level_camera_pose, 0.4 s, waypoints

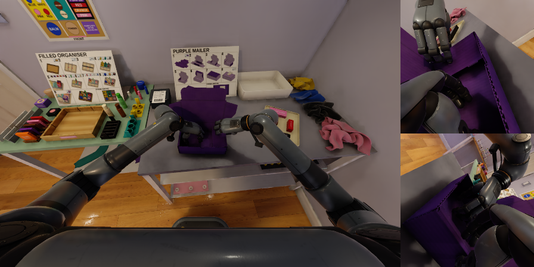R 114 525 408, -12 89 43, -99 -14 1, 28, tips 17 26 124, 26 72 125, 6 68 125, -14 68 121. L -35 572 392, 0 100 1, -97 0 -25, 47, tips 17 -15 124, 26 -79 125, 6 -79 125, -15 -79 121. Base. Head 0 53. Camera 591, 0 79 61, 100 0 0
R528631352488589543401486501028t500500500i500500500m500500500r500500500 L491643348500600501403500475047t500500500i500500500m500500500r500500500 B500500500 E500500

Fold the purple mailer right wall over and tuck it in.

R529635354501577563400499502026i500495499 L491646348499600500403499475046t499499500i500501499
